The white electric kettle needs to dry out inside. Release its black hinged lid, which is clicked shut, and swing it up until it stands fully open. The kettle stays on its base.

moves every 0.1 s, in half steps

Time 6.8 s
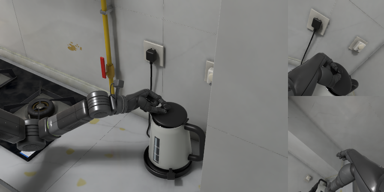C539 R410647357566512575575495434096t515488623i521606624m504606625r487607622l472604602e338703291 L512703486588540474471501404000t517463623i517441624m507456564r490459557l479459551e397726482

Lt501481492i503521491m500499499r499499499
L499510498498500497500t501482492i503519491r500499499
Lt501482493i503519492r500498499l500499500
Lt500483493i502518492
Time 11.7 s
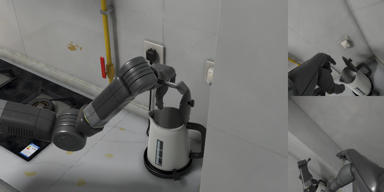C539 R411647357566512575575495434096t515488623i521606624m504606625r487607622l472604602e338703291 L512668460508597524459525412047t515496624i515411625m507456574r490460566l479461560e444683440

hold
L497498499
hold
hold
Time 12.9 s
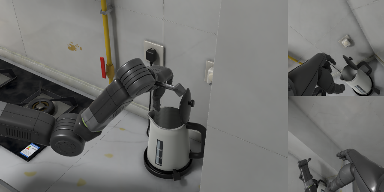C539 R410647357566512575575495434096t515488623i521606624m504606625r487607622l472604602e338703291 L510668459507597524460525412047t515496624i515411625m507456574r490460566l479461560e444684438

done
